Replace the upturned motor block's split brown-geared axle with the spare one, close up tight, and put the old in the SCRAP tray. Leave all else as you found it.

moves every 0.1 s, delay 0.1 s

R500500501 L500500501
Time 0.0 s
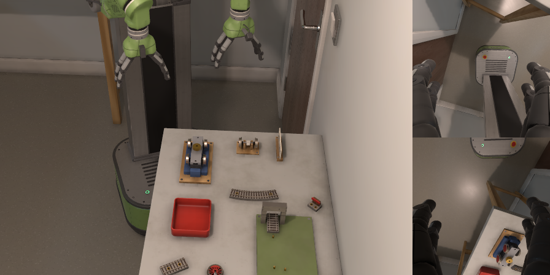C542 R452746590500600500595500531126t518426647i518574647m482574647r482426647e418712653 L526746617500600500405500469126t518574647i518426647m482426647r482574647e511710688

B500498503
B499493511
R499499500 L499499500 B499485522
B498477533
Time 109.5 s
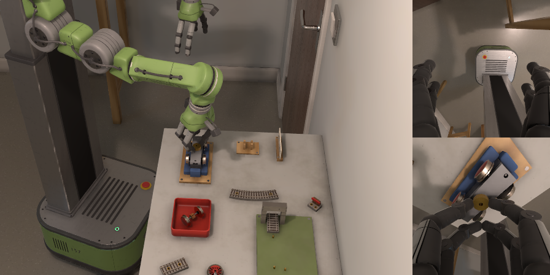C542 R492767542489598517417500445019t518483647i518517646m482507643r482494643e430706565 L489746643500600500462500407126t518574647i518426647m482426647r482574647e425710678

R506499502500556500500
R506499500500557500500
R506499499500557500500
R505499498500557500500
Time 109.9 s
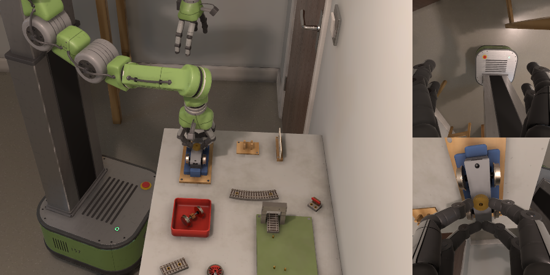C542 R495767542505598520403500524019t518483647i518518647m482507643r482494643e425715566 L489746643500600500462500407126t518574647i518426647m482426647r482574647e425710678

R504499497500557500500
R504499496500557500500
R503499495500556500500
R501499494500556500500
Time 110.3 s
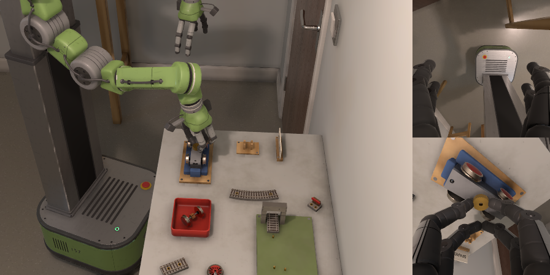C542 R498767540518598510452500588019t518483647i518517647m482507643r482494643e420723569 L489746643500600500462500407126t518574647i518426647m482426647r482574647e425710677

R500499494500557500500
R499499494500557500500
R498499494500557500500
R496499495500557500500
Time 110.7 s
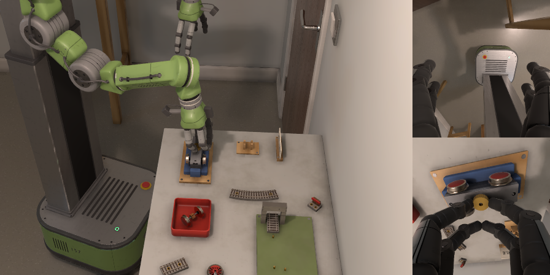C542 R498767537519598493532500595019t518483647i518517647m482507643r482494643e418727572 L489746643500600500462500407126t518574647i518426647m482426647r482574647e425710677

R495499496500557500500
R494499497500556500500
R493499498500556500500
R492499499500557500500
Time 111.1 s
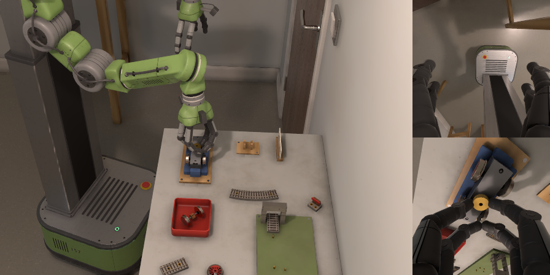C542 R496767535508598481592500540019t518483647i518517647m482507643r482494643e421728573 L489746643500600500462500407126t518574647i518426647m482426647r482574647e425710677

R492499500500557500500
R493499502500556500500
R493499503500556500500
R493499504501556500500
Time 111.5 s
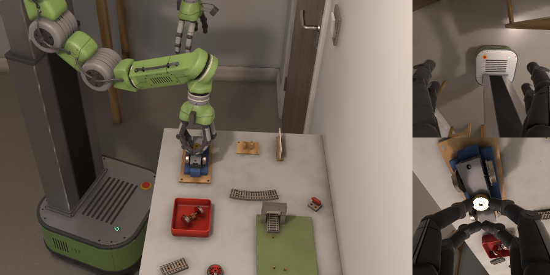C542 R493767535492598481591500459019t518483647i518517647m482507643r482494643e427726572 L489746643500600500462500407126t518574647i518426647m482426647r482574647e425710677

R494499505501556500500
R496499506500551500500
R497499506500544500500
R498499504500533500500
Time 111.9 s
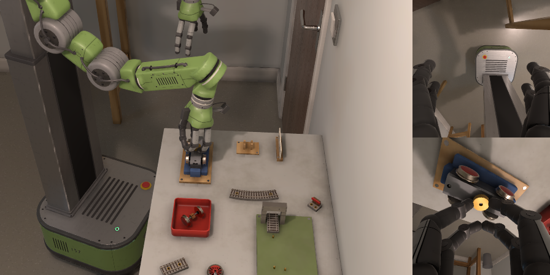C542 R490768537481598493536500407019t518483647i518517647m482507643r482494643e432724569 L489746643500600500462500407126t518574647i518426647m482426647r482574647e425710678

R498499503500521500500
R499498502500510500500
hold
hold
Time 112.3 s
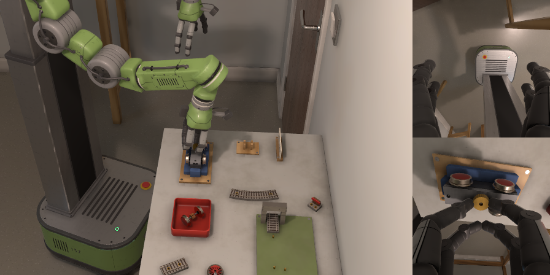C542 R490767538479598499510501400019t518483647i518517647m482507643r482494643e433721567 L489746643500600500462500407126t518574647i518426647m482426647r482574647e425710678

R499499501
hold
R499499500500497500500t500505499i500493498m500499500r500501500
R499498499500490500500t500499500i500499500m500499500r500501500
R500498498500479499500i500501500m500501500r500499500
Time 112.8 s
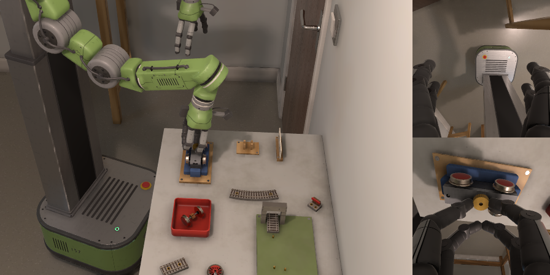C542 R490767538479598498513501401020t518482647i518518647m482507643r482493643e433721567 L489746643500600500462500407126t518574647i518426647m482426647r482574647e425710678

R500498497500467499500t500499500i500501500m500502500r500498500
R501498496500457500500t500499500i500502500m500503500r500497500
R503499496500450500500t500498500i500503500m500503500r500497500
R504500496500446500500t500496500i500505500m500510502r500490502
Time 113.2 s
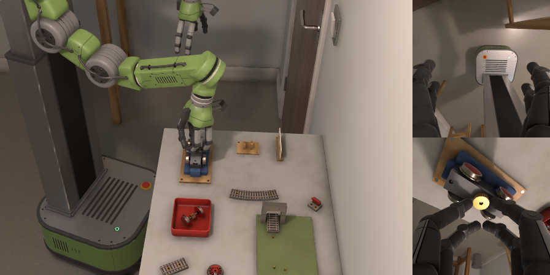C542 R491767536484598488561501421024t518480647i518520647m482510643r482491643e431721569 L489746643500600500462500407126t518574647i518426647m482426647r482574647e425710678

R504500497500444500500i500503500m500511503r500489503
R505499498500444500500m500510503r500490503
R506499499500445500500t500499499r500493501
R506500500500445500500m500503501r500496501
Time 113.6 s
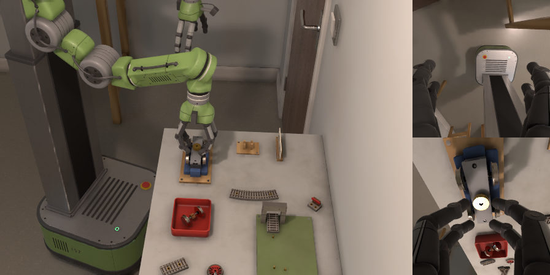C542 R494767535498598480600501491031t518477647i518523647m482521646r482480646e426724572 L489746643500600500462500407126t518574647i518426647m482426647r482574647e425710677

R505500502500444499500m500502500
R505500503500444499500
R504499504500444500500r500499500
R503499505500444500500
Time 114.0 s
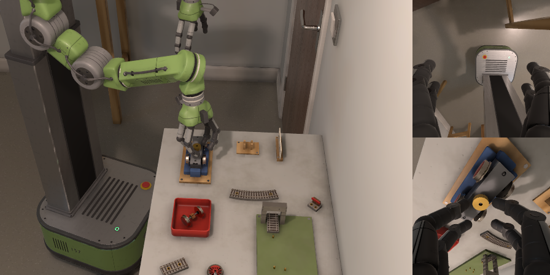C542 R497767535513598485574500567031t518476646i518523647m482523646r482477647e420726573 L489746643500600500462500407126t518574647i518426647m482426647r482574647e425710677

R502500506500444500500
R501500507500447500500
R500500506500452500500
R499500505500462500500
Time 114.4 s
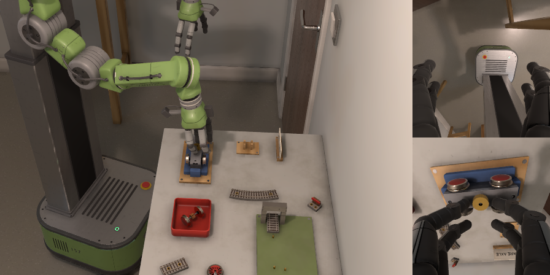C542 R498767538520598499505500600031t518476646i518523647m482523646r482476646e418725571 L489746643500600500462500407126t518574647i518426647m482426647r482574647e425710677

R499500503500473500500
R499499502500484499500i500500499
hold
R498500501500499500500
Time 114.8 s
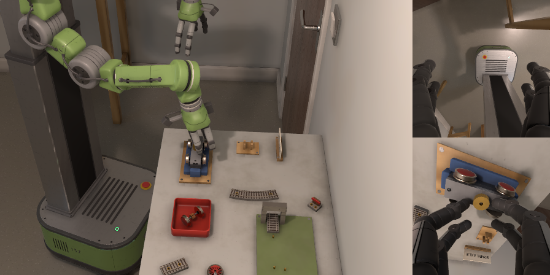C542 R498767540520598506470500595031t518476646i518523647m482523646r482476646e419723570 L489746643500600500462500407126t518574647i518426647m482426647r482574647e425710677

R499500501
hold
Rt500505500i500495500m500495500r500505500
Rt500510500i500489500m500489500r500511500
Rt500501500i500499500m500498500r500502500
R499498501t500504498i500493497m500493497r500507497
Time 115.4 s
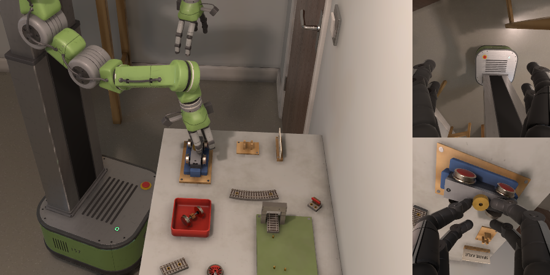C542 R498768540519598506470500595022t518481646i518519646m482519647r482481647e419723570 L489746643500600500462500407126t518574647i518426647m482426647r482574647e425710677

Rt500509496i500486494m500488494r500512494
Rt500513495i500482493m500483493r500517493
R499499500501504500500m500488495r500512495
R500499499501511500500t500514495i500482493m500492497r500508497
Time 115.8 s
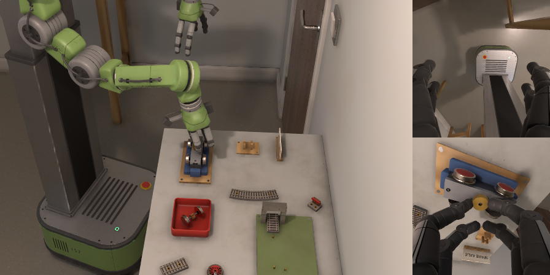C542 R498767540519598506470500595019t518482646i518517645m482507642r482493642e419723570 L489746643500600500462500407126t518574647i518426647m482426647r482574647e425710677

R500499498500521500500m500493498r500507498
R499498496499532500500
R499499495499542500500
R498499495500550500500
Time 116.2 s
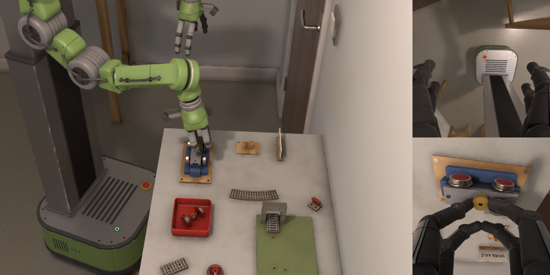C542 R498767538520598500499500600018t518483646i518517646m482506642r482494642e418724571 L489746643500600500462500407126t518574647i518426647m482426647r482574647e425710677

R496499495500554500500
R495499495500556500500
R495499496500556500500
R494499497499556500500
